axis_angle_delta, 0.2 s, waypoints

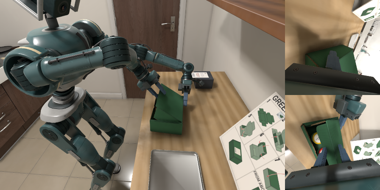R 469 50 922, 63 -5 -77, 77 -6 63, 37. L 603 83 839, -6 -77 -63, -4 -63 77, 0. Base. Camera 522 -664 1417, -17 80 -57, 98 16 -6

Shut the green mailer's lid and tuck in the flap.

right position: 0.3 0.0 -0.2; rotation: -0.04 -1.00 -0.04 2.5; gripper: 3.7
left position: 0.0 0.0 -0.1; rotation: -0.15 0.84 -0.52 0.1; gripper: 0.0
base: 0.0 0.0 0.0
